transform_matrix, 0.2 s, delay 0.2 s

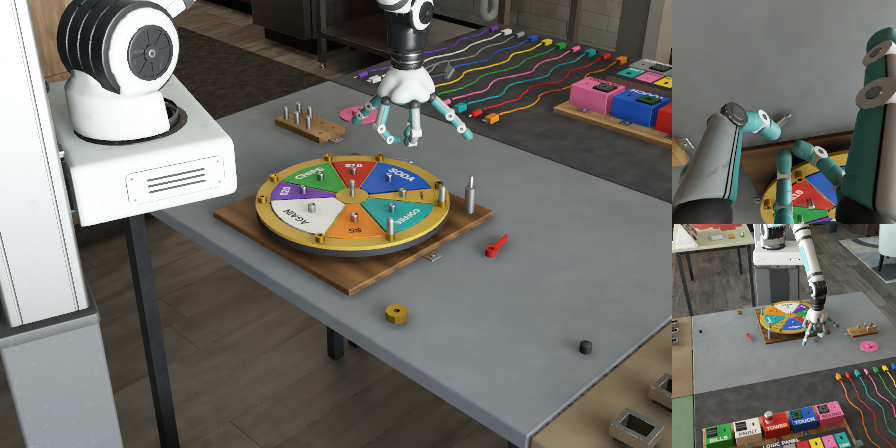R 613 258 50, -2 -2 -100, -73 -68 3, 22, tips 0 -20 133, 113 -37 129, 11 14 133, -11 15 133, -113 -36 129. Base. Camera -122 -1047 725, 36 79 -50, 91 -42 -2
matrix: 0.682 -0.731 -0.021 0.613 -0.731 -0.682 -0.016 0.258 -0.002 0.026 -1.000 0.050; gripper: 0.022; thumb: 0.000 -0.020 0.133; index: 0.113 -0.037 0.129; middle: 0.011 0.014 0.133; ring: -0.011 0.015 0.133; little: -0.113 -0.036 0.129
base: 0.000 0.000 0.000

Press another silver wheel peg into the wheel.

matrix: 0.682 -0.731 -0.020 0.613 -0.731 -0.682 -0.016 0.258 -0.002 0.026 -1.000 0.035; gripper: 0.020; thumb: 0.000 -0.018 0.133; index: 0.114 -0.037 0.129; middle: 0.011 0.015 0.133; ring: -0.010 0.015 0.133; little: -0.113 -0.037 0.129
